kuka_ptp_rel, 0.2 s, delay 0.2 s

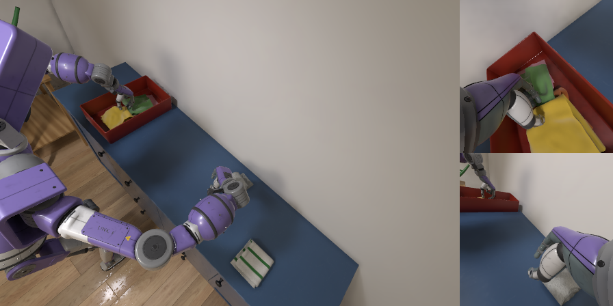R joints 102 71 -78 68 129 -69 -48, 523 -393 143, -13 29 -95, 77 64 8, 13, tips 15 27 124, 15 67 125, 7 43 74, -10 40 66. L joints 104 57 -87 103 66 -70 50, 521 234 68, -28 0 -96, -96 1 28, 26, tips 15 -27 124, 24 -68 125, 6 -67 125, -10 -40 66. Torso joints 419. Base. Camera 180 -614 1000, 49 26 -83, 67 -73 16

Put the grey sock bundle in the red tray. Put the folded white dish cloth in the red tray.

R: GRIP(13.0)
L: PTP_REL {A1 0.20, A2 0.05, A3 0.18, A4 0.41, A5 -1.35, A6 0.01, A7 1.03}
L: GRIP(26.0)
